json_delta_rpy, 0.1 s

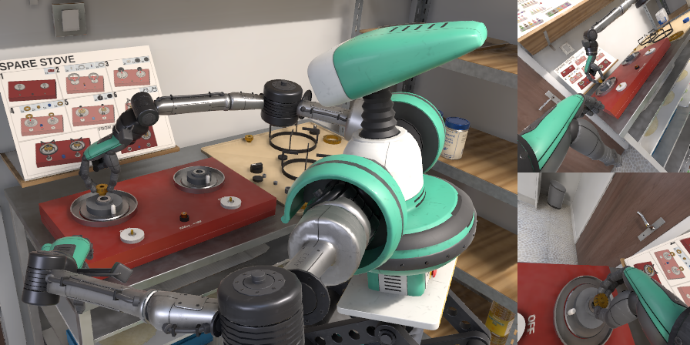R 678 104 128, 1 0 -100, 91 42 1, 22, tips 15 28 124, 23 64 125, 6 66 126, -10 43 56, -22 42 51. L 479 382 120, 23 -32 -92, -52 76 -39, 90, tips 15 6 125, 21 -99 126, 4 -99 125, -12 -100 122, -28 -99 104. Base. Camera -115 938 729, 38 -81 -44, -89 -44 5

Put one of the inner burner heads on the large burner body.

{"right": {"position": {"x": -0.6, "y": -1.2, "z": -2.0}, "rotation": {"roll": -0.5, "pitch": -0.5, "yaw": 0.0}, "grip": 0.07}}
